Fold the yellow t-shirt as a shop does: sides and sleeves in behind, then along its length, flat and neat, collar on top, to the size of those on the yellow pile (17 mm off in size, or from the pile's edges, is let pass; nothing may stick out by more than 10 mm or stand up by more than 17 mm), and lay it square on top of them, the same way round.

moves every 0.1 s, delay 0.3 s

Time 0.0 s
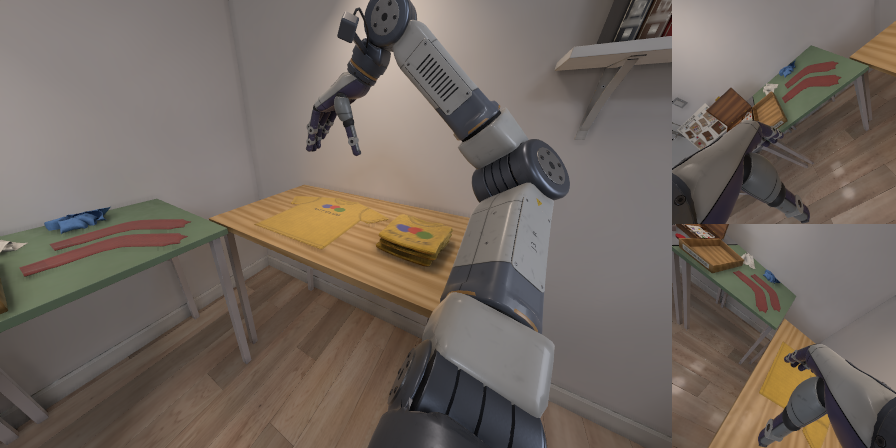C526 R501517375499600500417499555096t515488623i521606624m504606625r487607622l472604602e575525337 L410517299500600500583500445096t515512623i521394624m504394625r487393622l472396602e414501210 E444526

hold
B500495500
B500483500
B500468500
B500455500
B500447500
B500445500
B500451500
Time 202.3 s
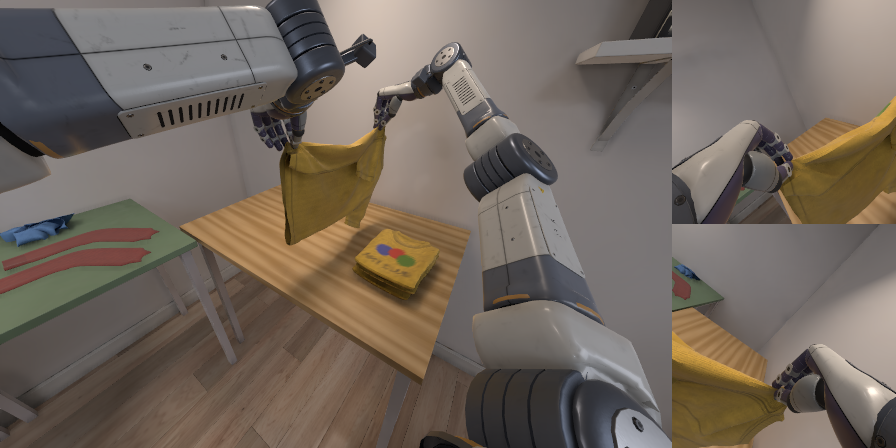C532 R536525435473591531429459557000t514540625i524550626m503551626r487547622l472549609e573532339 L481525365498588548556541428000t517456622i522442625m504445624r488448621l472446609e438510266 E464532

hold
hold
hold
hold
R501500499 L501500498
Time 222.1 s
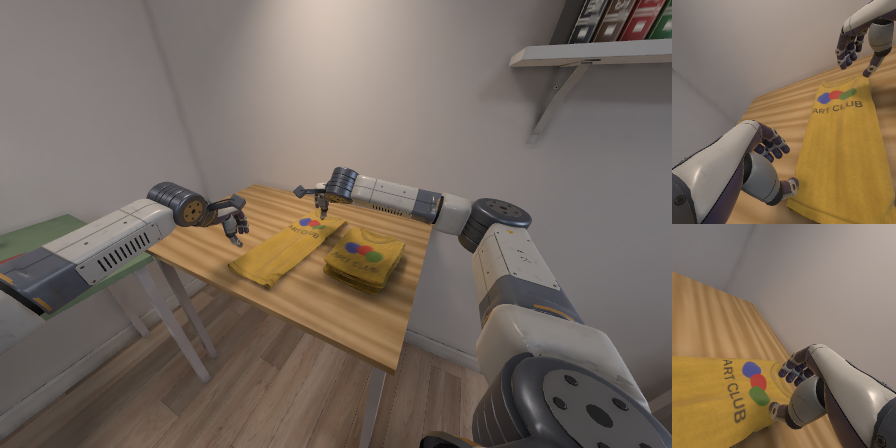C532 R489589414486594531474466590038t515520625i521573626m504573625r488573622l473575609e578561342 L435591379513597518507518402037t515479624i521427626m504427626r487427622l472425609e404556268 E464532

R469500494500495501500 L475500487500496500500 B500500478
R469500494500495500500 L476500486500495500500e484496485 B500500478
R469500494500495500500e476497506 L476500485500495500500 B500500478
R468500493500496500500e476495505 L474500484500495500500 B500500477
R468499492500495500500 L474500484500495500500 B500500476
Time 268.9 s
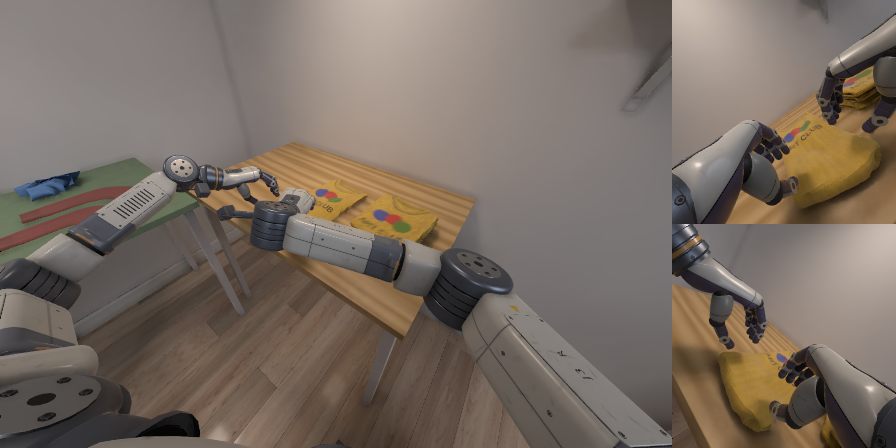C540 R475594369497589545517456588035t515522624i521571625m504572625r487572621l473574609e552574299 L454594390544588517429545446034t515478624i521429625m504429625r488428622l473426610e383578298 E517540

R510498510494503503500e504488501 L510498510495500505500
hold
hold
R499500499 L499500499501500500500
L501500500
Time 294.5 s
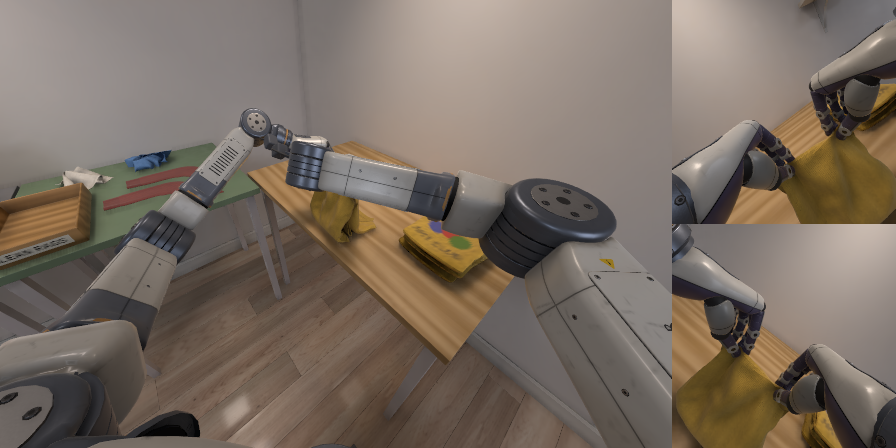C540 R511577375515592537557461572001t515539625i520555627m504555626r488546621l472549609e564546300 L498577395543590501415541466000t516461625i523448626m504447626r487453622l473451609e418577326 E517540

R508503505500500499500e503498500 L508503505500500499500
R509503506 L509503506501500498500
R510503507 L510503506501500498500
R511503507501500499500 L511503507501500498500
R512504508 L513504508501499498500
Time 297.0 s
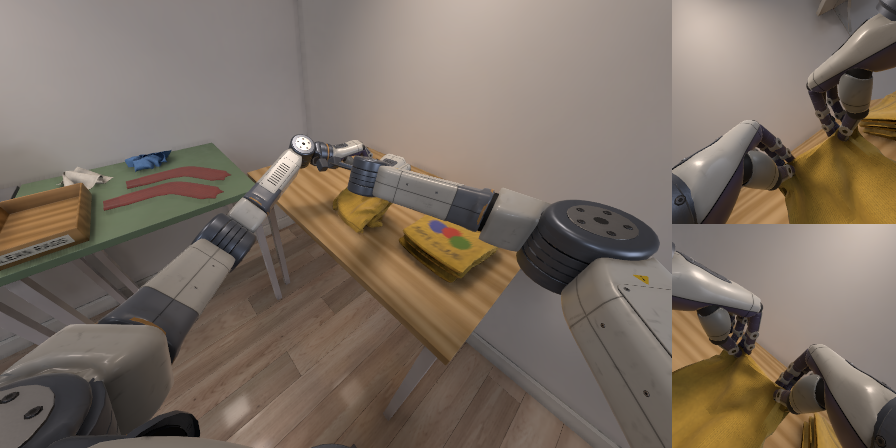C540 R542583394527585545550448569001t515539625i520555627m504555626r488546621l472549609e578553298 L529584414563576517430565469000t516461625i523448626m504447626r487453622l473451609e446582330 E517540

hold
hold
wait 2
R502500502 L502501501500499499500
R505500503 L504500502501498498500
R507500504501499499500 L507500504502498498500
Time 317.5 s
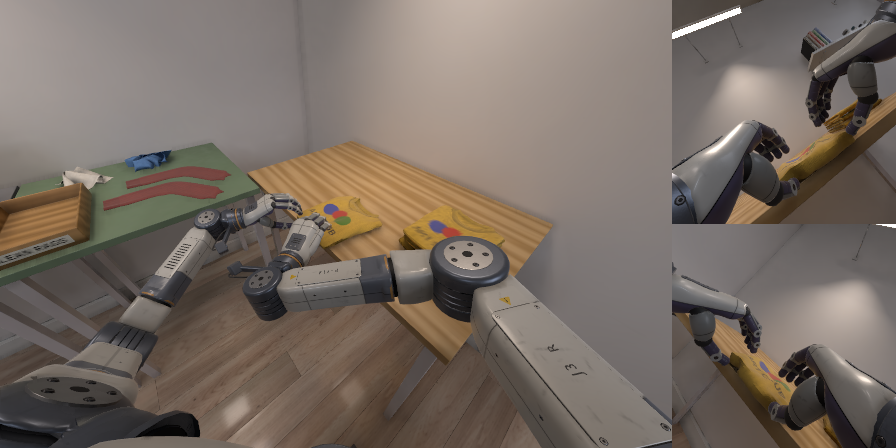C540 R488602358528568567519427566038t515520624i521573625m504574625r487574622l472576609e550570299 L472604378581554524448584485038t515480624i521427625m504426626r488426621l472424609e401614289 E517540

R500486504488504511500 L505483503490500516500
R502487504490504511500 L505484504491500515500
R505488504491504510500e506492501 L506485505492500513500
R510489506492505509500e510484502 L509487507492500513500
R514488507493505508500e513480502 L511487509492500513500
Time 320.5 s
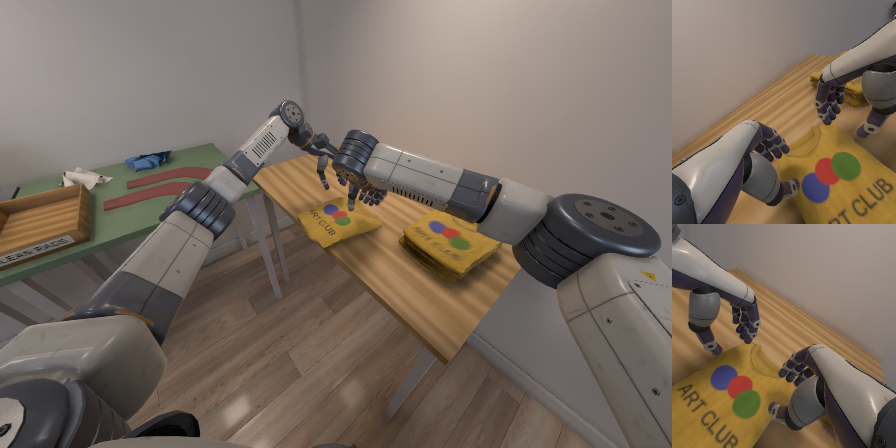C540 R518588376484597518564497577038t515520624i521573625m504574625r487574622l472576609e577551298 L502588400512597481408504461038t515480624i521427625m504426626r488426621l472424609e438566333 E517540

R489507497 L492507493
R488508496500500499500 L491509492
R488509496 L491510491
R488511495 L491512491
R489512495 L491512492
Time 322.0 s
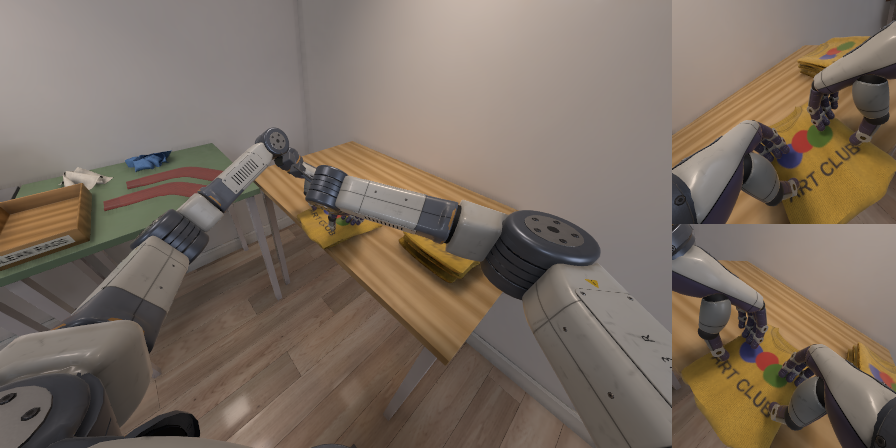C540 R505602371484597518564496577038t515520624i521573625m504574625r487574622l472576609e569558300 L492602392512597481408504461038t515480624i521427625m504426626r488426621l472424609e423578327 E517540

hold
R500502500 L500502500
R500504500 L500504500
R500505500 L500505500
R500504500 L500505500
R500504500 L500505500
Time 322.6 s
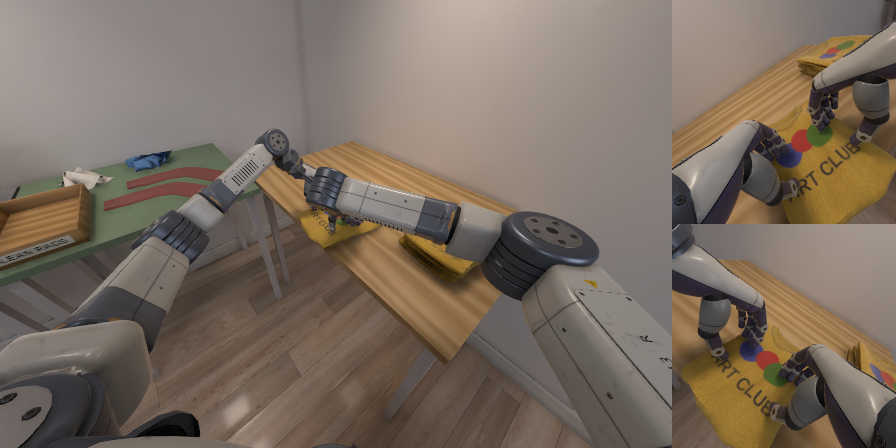C540 R505603371484597518564496577038t515520624i521573625m504574625r487574622l472576609e569559300 L492602392512597480408504461038t515480624i521427625m504426626r488426621l472424609e423578327 E517540

R500505500 L500505500
R500505500 L500504500
R500504500 L499504500
R500504500 L499505500
R500505500 L500505500
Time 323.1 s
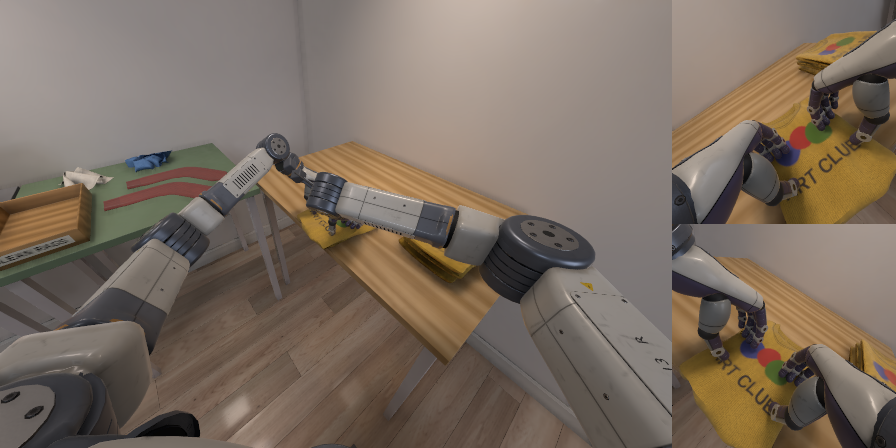C540 R505605371485597518564496577038t515520624i521573625m504574625r487574622l472576609e569560300 L492605392512597480408504461038t515480624i521427625m504426626r488426621l472424609e423579327 E517540

R500505500 L500505499
R500505500500501501500 L500505499
R500505500 L500505500
R500505500 L500505500
R500505501 L500506500
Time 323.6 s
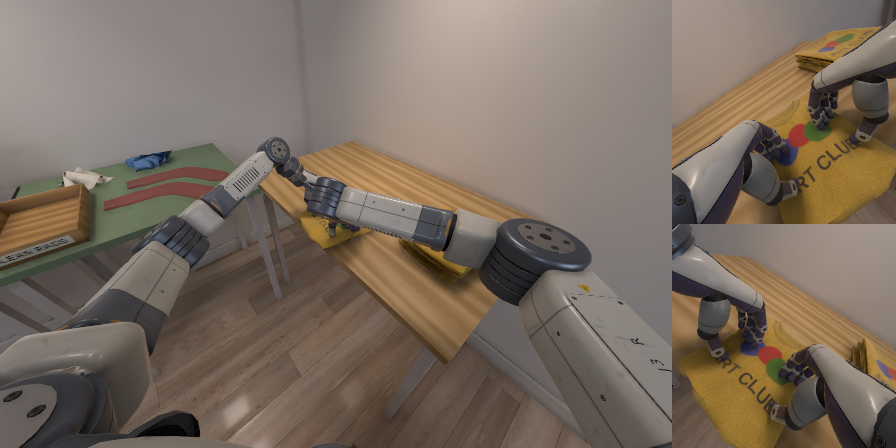C540 R505607371484597518564496577038t515520624i521573625m504574625r487574622l472576609e569561300 L492608392512597481408504461038t515480624i521427625m504426626r488426621l472424609e423580327 E517540

R500500500 L500499500r499500501
R500499500 Lt500499500
Rr500501500
hold
hold
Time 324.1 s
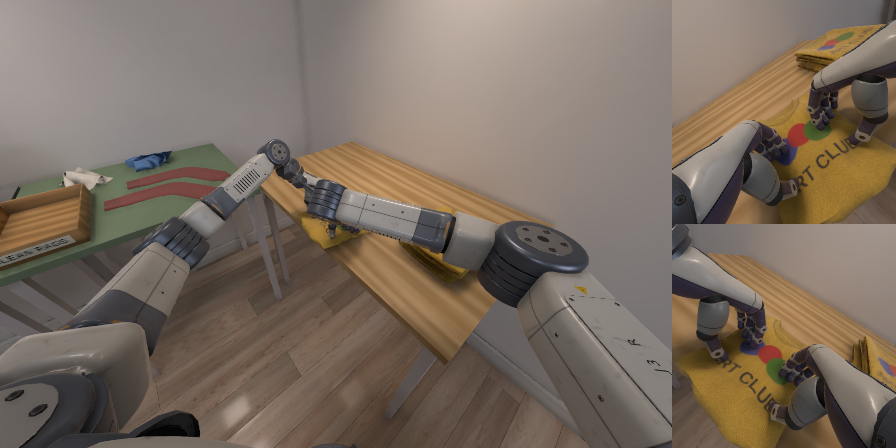C540 R505608371484597518565496576038t515520624i521573625m504573625r487573622l472576609e569563300 L492608392512597481408504461038t515480624i521427625m504426626r487426622l472424609e423581326 E517540

hold
L500501501t499500500
Lt499501500
R499500500 L499501500
R498500499m500500501 L498501499r501501499
R497501498r501501500 L496501498
R496501498 L496500498
R495501498 L496500497
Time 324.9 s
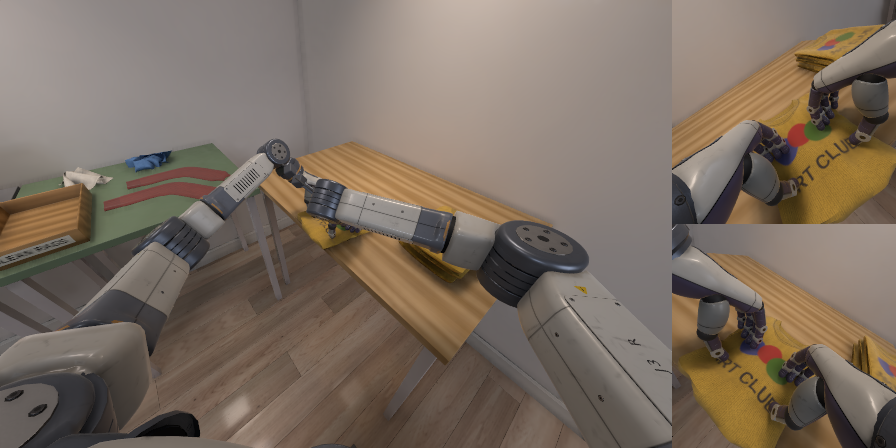C540 R505608371484597518565496576038t515520624i521573625m504574625r487574622l472576609e569562300 L492608392512597481408504461038t515480624i521427625m504426626r487426622l472424609e423581326 E517540

R495500498 L496501497
R495501497m499499499r499499500 L495501497t500501500r499500500
R495501497 L495501498
R496501497m500499499 L496501498r499499501
R497500498m500499500 L497501498t501500500m501501499r500499501
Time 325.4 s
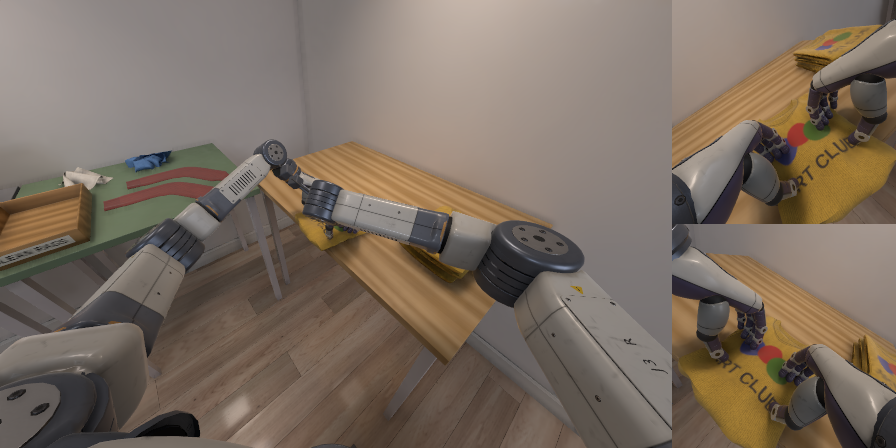C540 R503608369484597518565496576038t515520624i521573625m504574626r488575622l472576609e568562300 L490608390512597481408504461038t515480624i521427625m504426626r488427621l472424609e421582325 E517540

R497500499 L497500498
L497500499
R499501499
Lt500501500
R500501500m501499500 L500501500r500501500
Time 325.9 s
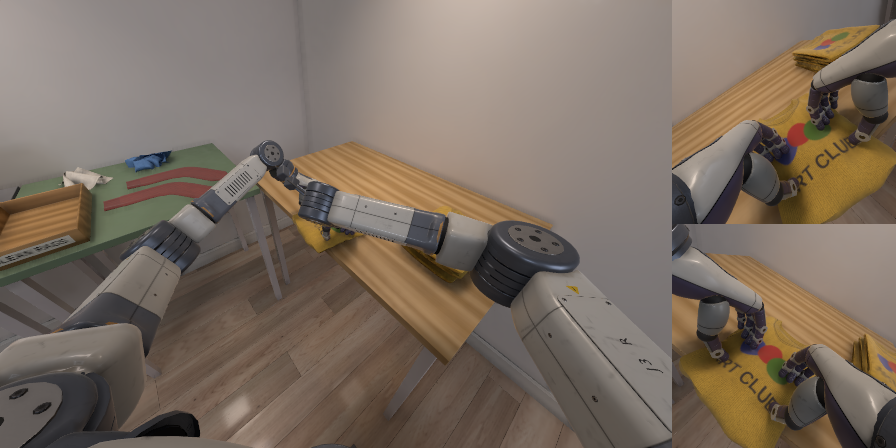C540 R501608368484597518565496576038t515520624i521573625m504573625r487574622l472576609e566563300 L488608389512597481408504461037t515479624i521427625m505427625r487426622l472424609e418582324 E517540

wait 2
Lr500501499
Rm499500500
R500500501499499500500 L500501500500499500500m499499501
R501500501500497500500 L499500500500497500500
R502500501500496500500 L498500499500496500500
R502501501500496500500m501501500 L499501499500496500500
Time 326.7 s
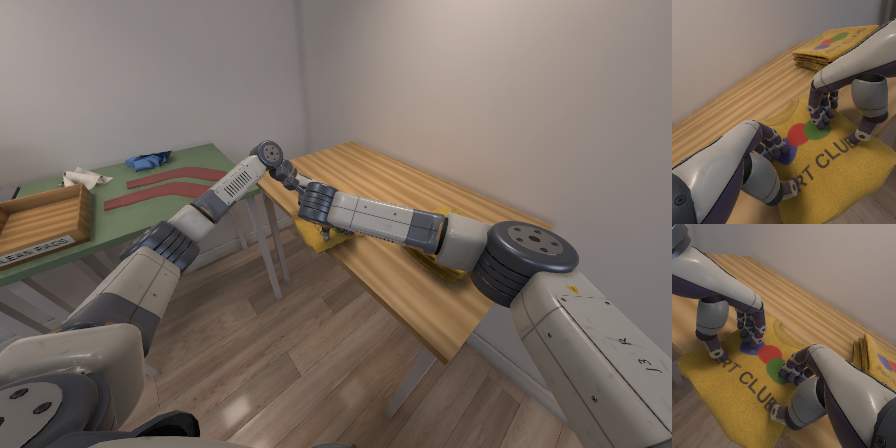C540 R501608368484597518565496576038t515520624i521573625m504573625r487574622l472576609e566563300 L488608389512597481408504461038t515480624i521427625m505427625r487426621l472424609e418582324 E517540

R501501502500496500500 L499501499500496500500t500500501
R502501502500495500500 L498501499500495500500
R502500502500496500500 L498501499500496500500r500500501
R501500501500497500500m500501501 L499500499500497500500
R500500501 L499500499500498500500
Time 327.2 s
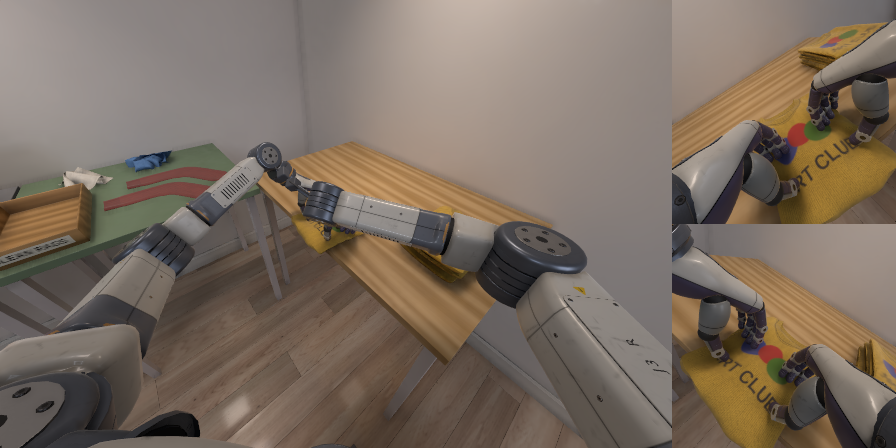C540 R502608369483597517559496581038t515520624i521573625m504573625r487574621l472576609e568563300 L487608389513597482411504455038t515480625i521427625m504426626r487426621l472424609e416583323 E517540

R500499500 L499499500t500501499
R500496500m499501500 L499497500
R499494500 L499494500
R499491500 L499491499
R499490499 L499489499
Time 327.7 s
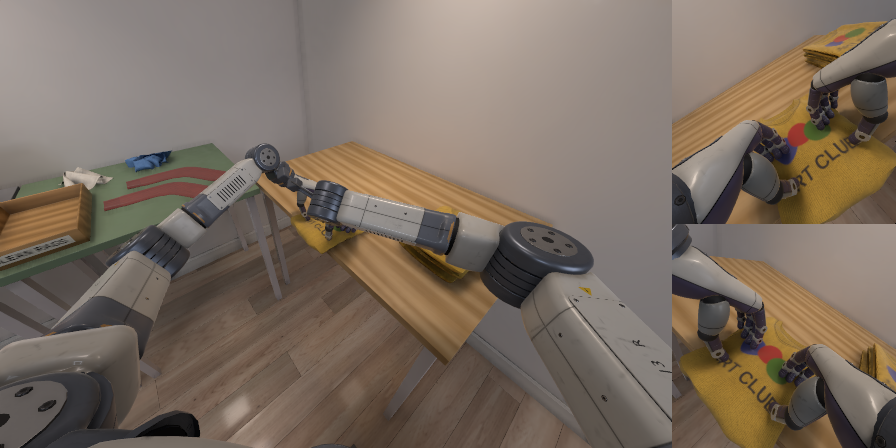C540 R502608369482597516556496583038t515520624i521573625m504573626r487574621l472576609e570563300 L487608388514597482413504451038t515480625i521427625m504426626r487426622l472424609e414583322 E517540

R499490499m500499500 L499489499t500499500
R499490499 L499490499
R499491499e501491500 L499491500
R499492499e500493500 L499492500
Re500496500
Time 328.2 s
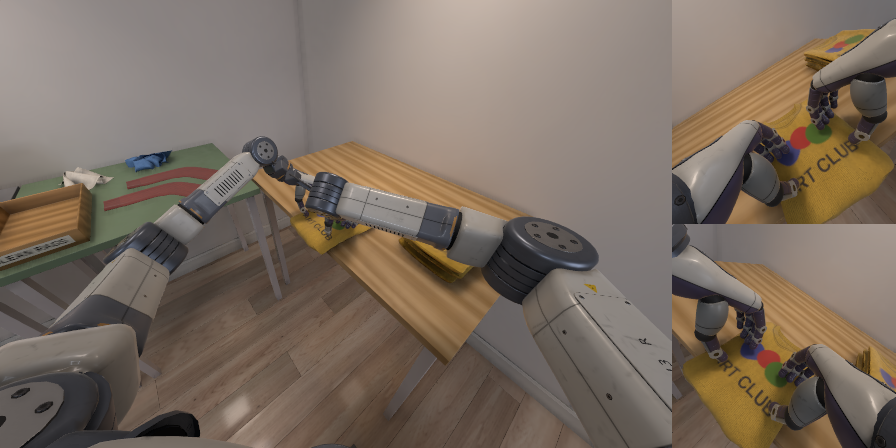C540 R502603368482597516556496583038t515520624i521573625m504574625r487574621l472576609e570561300 L486603388514597483413504451038t515480624i521427625m504426626r487426622l472424609e413581322 E517540

hold
hold
R500499501
hold
hold
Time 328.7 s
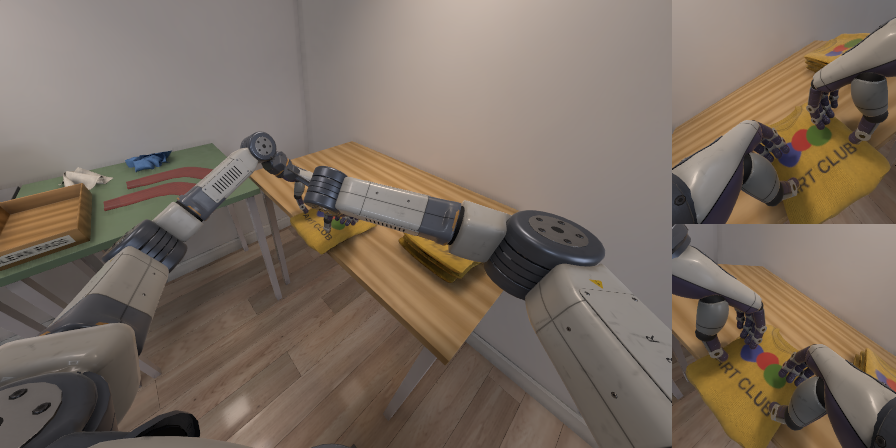C540 R502600368482597516556496583038t515520624i521573625m504573625r487574621l472576609e570558300 L486601388514597482413504451038t515480624i521427625m504426626r487426622l472424609e413580323 E517540

R501500500 L502500500 B500500501
R505500500 L506500500500501500500 B500500504
R510500500500501500500 L511500501500502500500 B500500508
R514500499500503500500 L516500501500502500500 B500500512
R517501499500504500500 L520500501500503500500 B500500516
R520501499500504500500 L522500501500504500500 B500500519
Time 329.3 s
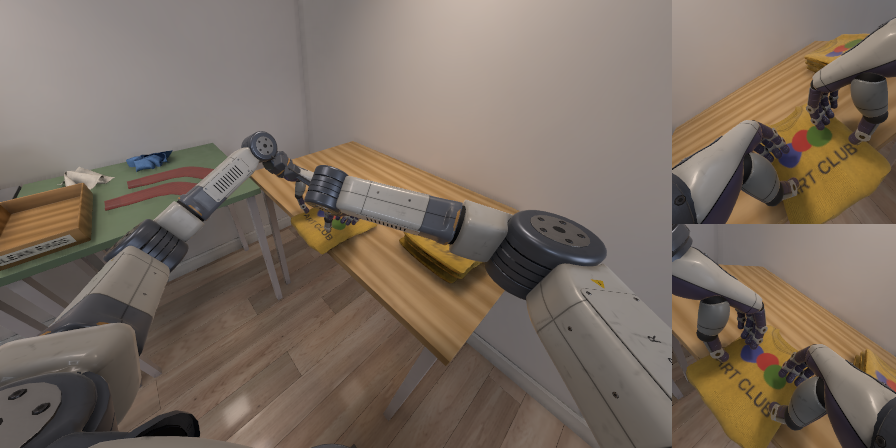C540 R503600368482597516556496583038t515520624i521573625m504573625r487574621l472576609e571558300 L487601388514597482413504451038t515480624i521427625m504426626r487426622l472424609e414580323 E517540

R521500499500504500500 L524500501500504500500 B500500520
R521500498500504500500 L524500500500504500500 B500500520
R520500498500504500500 L523500499500504500500 B500500519
R518500498500503500500 L520500500500503500500 B500500517
R514500498500503500500 L517500500500503500500 B500500513
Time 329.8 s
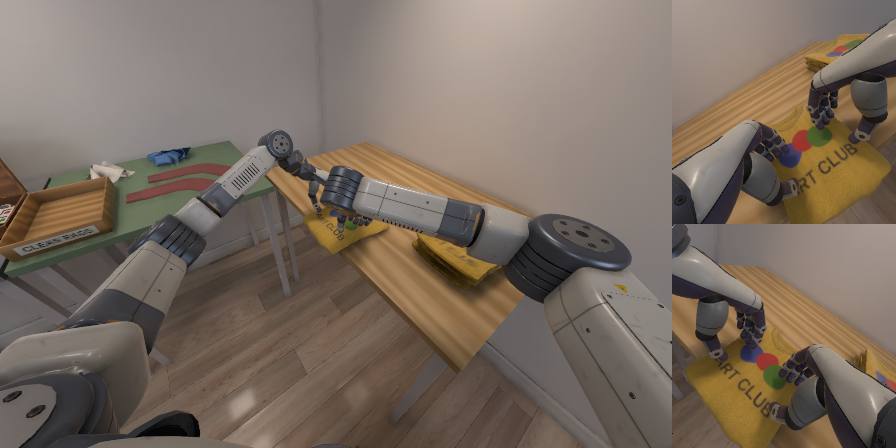C540 R512600368483597517561496579038t515520624i521573625m504573625r487574621l472576609e577559298 L498600388513597481410504457038t515480624i521427625m504426626r487426622l472424609e423580327 E517540

R510500498e507498498 L512500499 B500500509
Re504495499 L506500499 B500500505
R502500500
hold
hold
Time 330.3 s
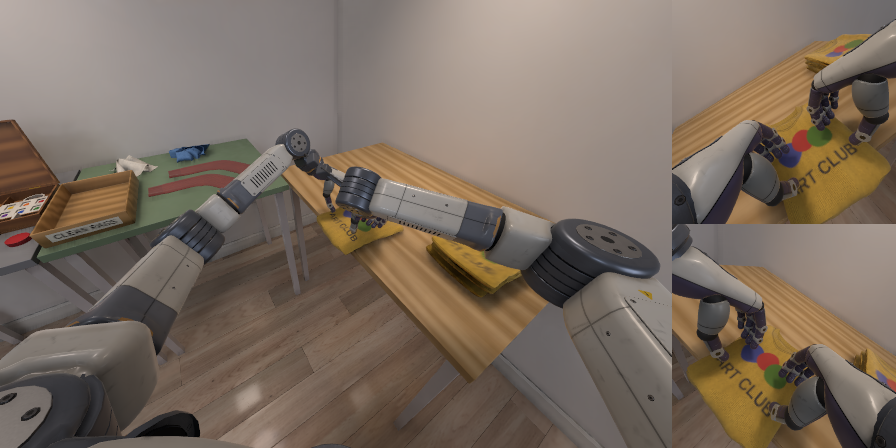C540 R520601367484597518565496576038t515520624i521573625m504573625r487574621l472576609e584559297 L507601388512597480408504462038t515480624i521427625m504426626r487426622l472424609e431579329 E517540

hold
hold
R497500499501500499500t500494500i500506500m500506500r500506500l500506500 L497500499501500499500t500506500i500494500m500494500r500494499l500494500
R494499497502500498500 L494499497502500498500
R491499496502500496500 L492499495502500496500r500495500
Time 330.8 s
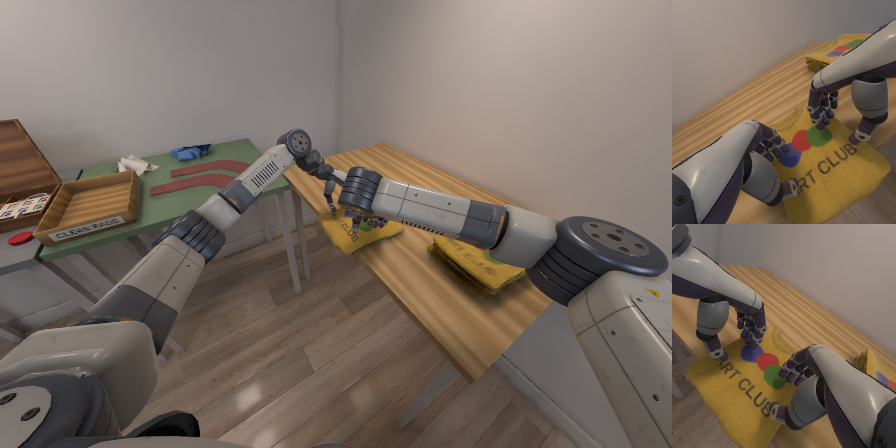C540 R521600367484597518565496576038t515520624i521573625m504573625r487574621l472576609e584558297 L508600388512597481408504462038t515480624i521427625m504426626r487426622l472424609e431579329 E517540

R490499495502500495500 L490499495502500495500
R489499495503500495500 L489500495503500495500
R489499494504500495500 L488500495503500495500
R488499494504500494500 L489500494503500494500
R488499494504500494500 L488499494504500494500
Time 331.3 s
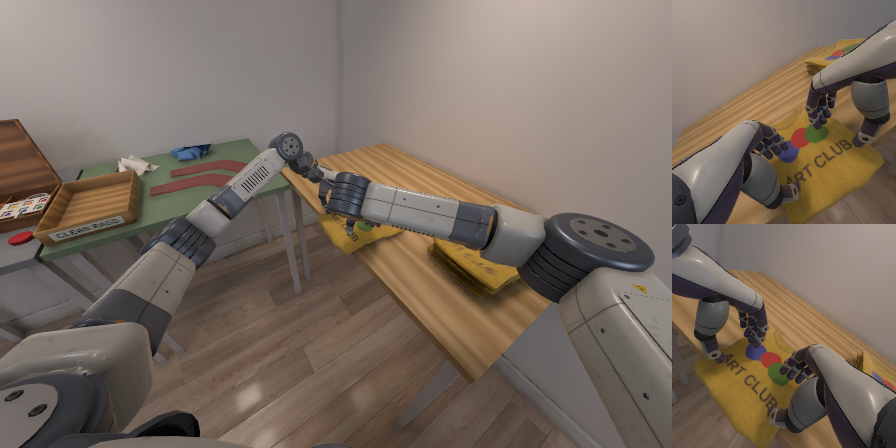C540 R517600365490597521565490575049t515514624i521579625m504579625r487579621l472581609e581557298 L504600386518597484408511462049t515485624i521421625m504420626r487420622l472418609e426582327 E517540

R488500494504500494500 L488500494504500493500
R488500494504500493500 L488500494504500493500
R489500495504500493500 L489500494504500493500
R490500495504500493500 L489500495504500493500
R492500496504500493500 L491500496504500493500
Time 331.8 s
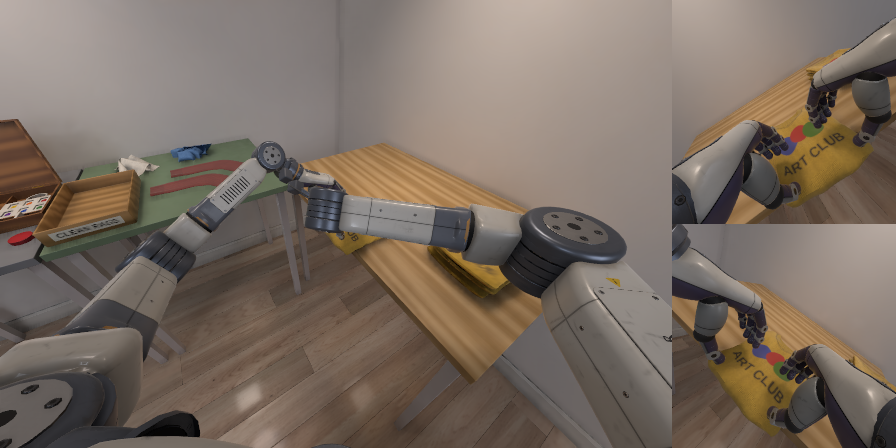C540 R511600362500596529563478574049t515514624i521579625m504579625r487579621l472581609e574556299 L498600383529595491410523463049t515485624i521421625m504420626r487420622l472418609e416586321 E517540

R493500496504500493500 L493500497504500493500
R494501497504500493500e487505502 L495501497504500493500
R495502498504500493500e489509501 L496502497504500493500e495507494
R496506498504500493500e490511501 L497505498504500493500e493510489
R497509498505500493500e490511500 L497509498504500493500e493511488
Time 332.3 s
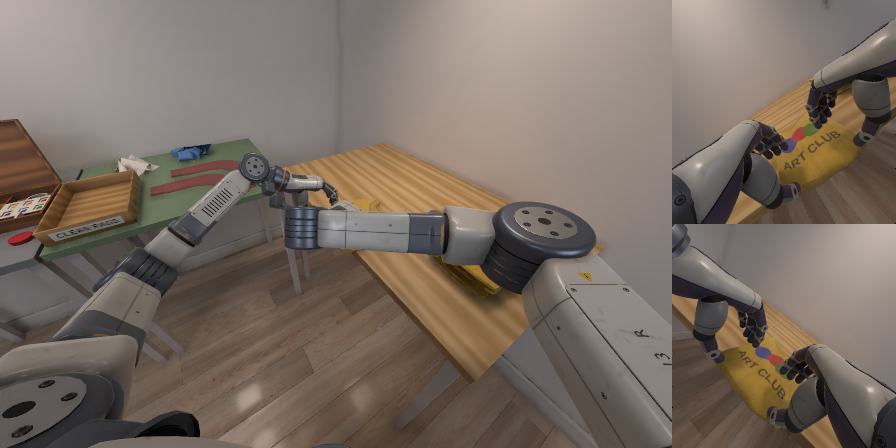C540 R507599360513592536559464572049t515514624i521579625m504579625r487579621l472581609e566555300 L494599381541591498414537465050t515485624i521421625m504420626r487420622l472418609e408591315 E517540

R498512498504500493500e491513500 L497513498504500493500
R498514499504500494500e493514499 L497514499504500494500
R499514499503500496500e495515499 L499514499503500496500
R499514499502500497500e495514499 L499513500502500497500
R500513500e497514499 L501514500
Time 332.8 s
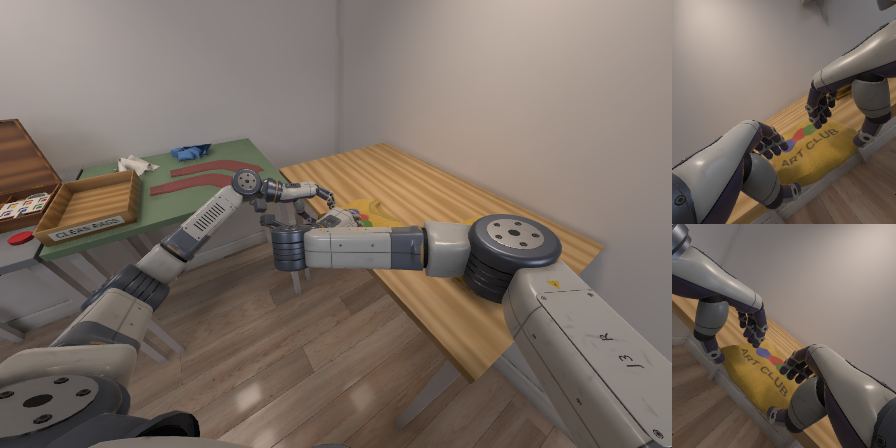C540 R506603359524587543554451569049t515514624i521579625m504579625r487579621l472581609e561560301 L493603380552585505420551469050t515485624i521421625m504420626r487420622l472418609e404596309 E517540

R500512501e500515498 L501512501
R501511500e501515498 L501511500
R502509500e502512498 L501509500
R501505501 L501506500
R500502501
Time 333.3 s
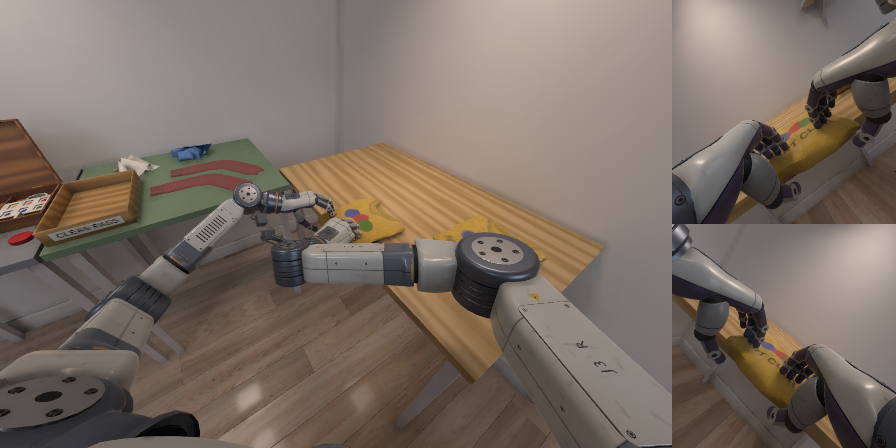C540 R506610359528585545552448568049t515514624i521579625m504579625r487579621l472581609e559568300 L493610380555583507422554470050t515485624i521421625m504420626r487420622l472418609e404601306 E517540

hold
hold
R501499500t500506500i500495500m500495500r500495500l501496500 L501499501t500494500i500505500m500506500r500505500l500505500
R501499502e501506499
R502498503t500506500i500495500m500495500r500495500l500496500e503509498 L502498501i500505500m500506500r500505500l500505500
R502499502t500504500i500495500m500495500r500495500l500496500e502509498 L503498501t500496500i500505500m500506500r500506500l500505500
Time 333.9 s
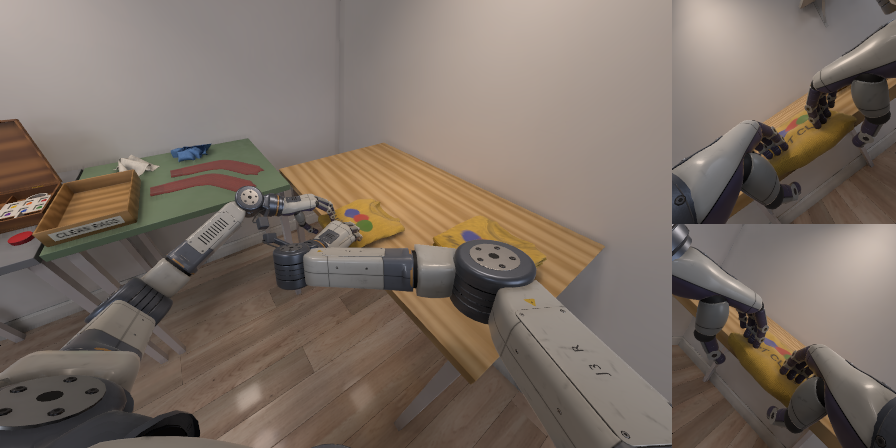C540 R506612360527585545552448568049t515514624i521579625m504579625r487579621l472581609e559571300 L493612380555583507422554470049t515485624i521421625m504421626r487420622l472418609e405602305 E517540

R502498502t500504500i500495500m500495500r500495500l500496500e501506499 L503498501t500497500i500505500m500506500r500506500l500505500
R502499502i500495500m500494500r500495500l500496500e500507499 L502499501t500497500i500505500m500506499r500506500l500505500
R502498502t500504500i500495500m500494500r500495500l500496500e502508498 L502498501t500497500i500505500m500506499r500506500l501505500
R502498502t500504500i500495500m500494500r500495500l500495500e501505499 L503498501t500496500i500505500m500506500r500506500l501505500
R502498502t500504500i500495500m500494500r500495500l500495500e501504499 L503498501t500496500i500505500r500506500l500505500
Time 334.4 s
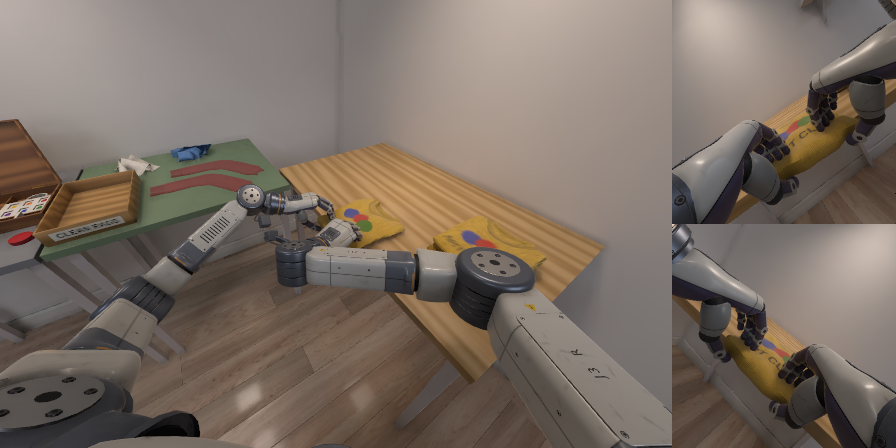C540 R507611361528585545552448568033t515523624i521570625m504570626r487570622l473574609e560574299 L494611381555583507422554470032t515478624i521430625m504431626r487430622l472427609e406602306 E517540

R501499502t500504500i500495500m500494500r500495500l500495500e500501500 L502499501t500496500i500505500m500505500r500506500l500505500
R501499502t500504500i500495500m500494500r500495500l500495500 L502498501t500496500i500505500m500506500r500506500l500505500
R501498502t500504500i500495500m500494499r500495500l500495500 L502499501t500496500i500505500m500506500r500506499l500505500
R502498502t500505500i500494500m500493499r500495500l500494500 L503498501t500495500i500506500m500506500r500506499l500505500
R502498502t500505500i500494500m500494500r500495500l500494500 L503498501t499495500i500506500m500506500r500506500l500505500
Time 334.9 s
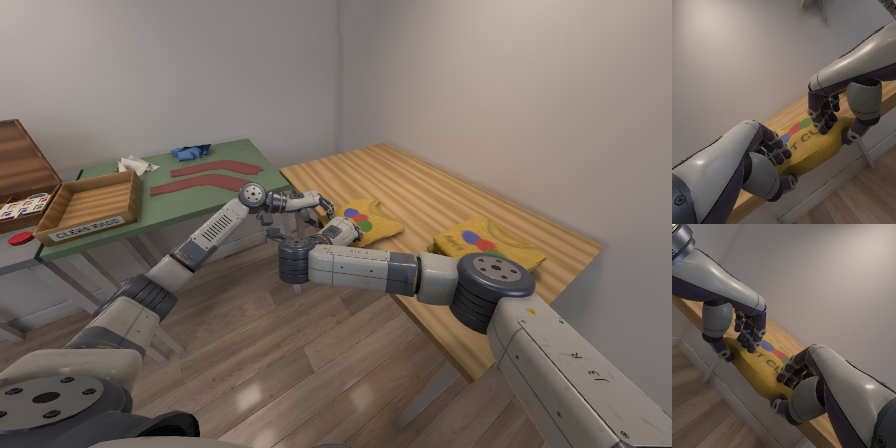C540 R508610362527585545552448568019t515528624i521563626m504561626r487563622l472567609e561577298 L496610382555583507421554470020t515473624i521438626m504439626r487438622l472435609e407602307 E517540

R501499503t500505500i500494500m501494500r500495500l500494500 L502498501t499495500i500506500m500506500r500505500l500505500
R501499503t499506499i500493499m501494499r500495500l500494500 L502499501t500494500i500507499m500507499r500505500l500505500
Rt499507499i500493499m500493499r500495500l500494500 Lt500493500i500507499m501508499r500506500l500505500
Rt499503499i500493498m500493499r500495500l500494500 L501500500t500496499i500508498r500505500l500505500
Ri500493498r500495500l500494500 L500500500t500494498i500505498m501504498l500506500
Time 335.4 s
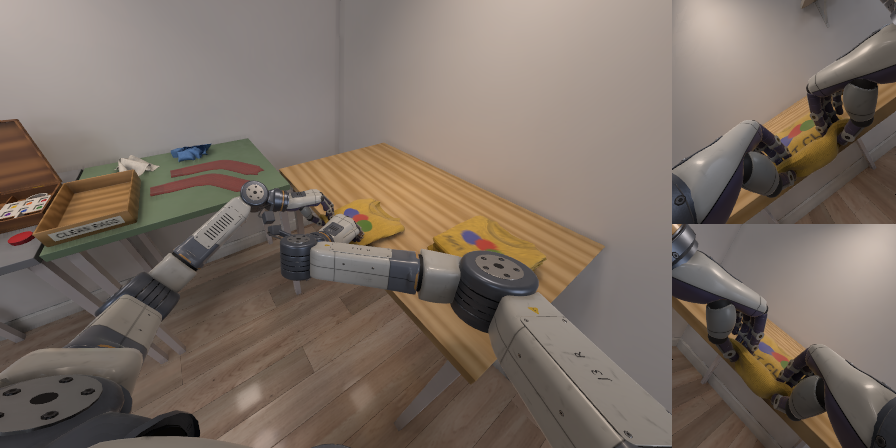C540 R509609363527585545552448568008t516532625i521556626m504554626r487555622l472558610e562576298 L497609382555583507422554470008t515468625i521445626m503446627r487447622l472443609e408601308 E517540

Rt500512497i499494498m501496497r500496500 Lt501486496i499507498m500506497
Rt501520495i499492497m501495497 Lt501479494i499509497m500507496l501502500
Rt502525492i498490496m501494496 Lt502475492i498512495m501508496
R500500500 Lm501508496
Ri499488495
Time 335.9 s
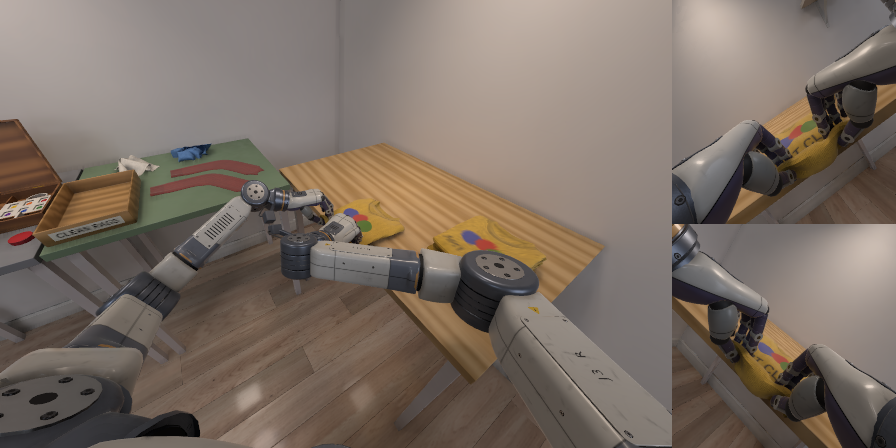C540 R509609363527585545552448568005t515531625i521552626m504551626r487548622l472549610e562576298 L497609382555583507422554470004t515468625i522447626m504449627r487452622l472451609e408601308 E517540

hold
hold
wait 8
Re499493502
Re499482504
Re497474505
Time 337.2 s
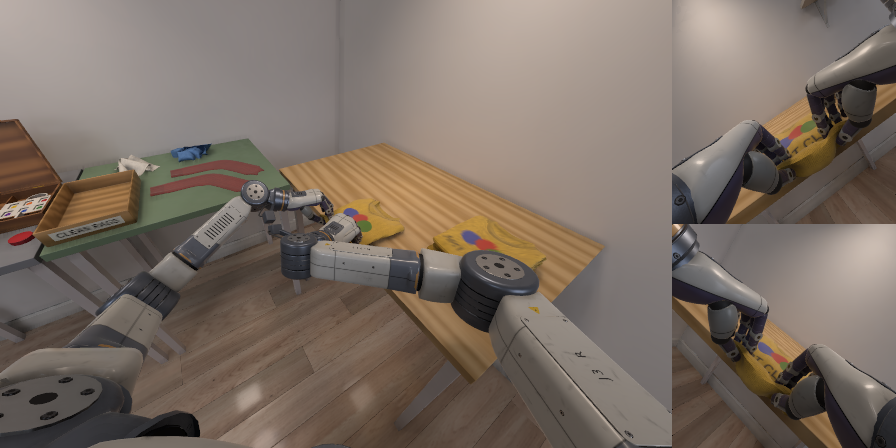C540 R509609363527585545552448568004t516532625i522552626m505551626r487548622l472549610e562576299 L497609382555583507422554470003t515466625i520447626m503449627r487452622l473451609e408601308 E517540

Re497473504
Re496479503
hold
hold
R500501500
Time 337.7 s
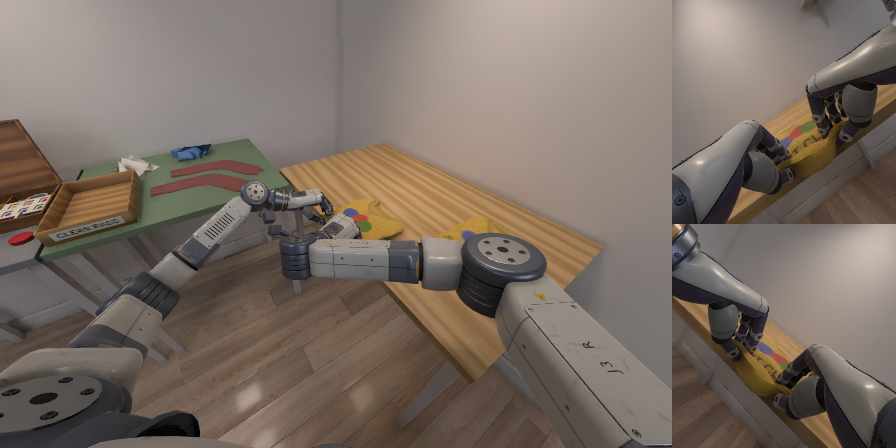C540 R509609363528585545552447568004t516532625i522552626m505551626r487548622l472549610e561567300 L497609382555583507421554470003t515466625i520447626m503449627r487452622l473451609e408601308 E517540

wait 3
R499499500 L500499500500500499500
R499497500500500499500e498503500 L499498500501500498500
R498495500501500498500e500505499 L498496499502500498500
R498494499501500498500e500506499 L498494499502500497500
R497494498502499497500e497503500 L497494498502500496500
